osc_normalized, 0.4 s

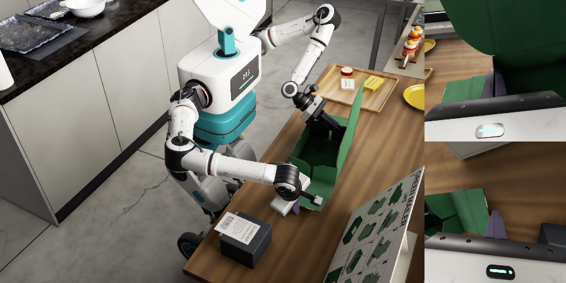R 502 -317 852, -4 39 -92, -21 -90 -38, 0. L 502 100 866, 86 2 -50, 6 -100 7, 2. Base. Camera 833 -1143 1869, -47 61 -63, 83 55 -8

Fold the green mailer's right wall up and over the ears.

[-0.027, 0.242, 0.386, 0.092, 0.022, -0.017, 1.00, 0.001, -0.022, -0.001, 0.097, 0.018, -0.005, 1.00, 0.000, 0.000, 0.000]
